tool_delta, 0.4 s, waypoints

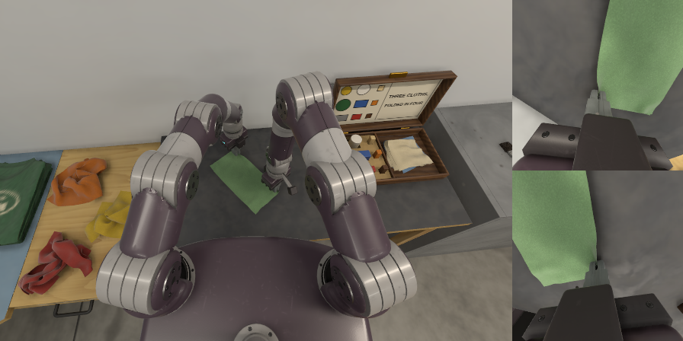R 68 818 394, 1 100 0, 74 -1 68, 2. L -82 817 555, 0 100 1, -73 0 -68, 3. Base. Head 0 60. Camera 835, 0 87 49, 100 0 0

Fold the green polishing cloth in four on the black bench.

R500502501500500500514 L500498500500500500514 B500500500
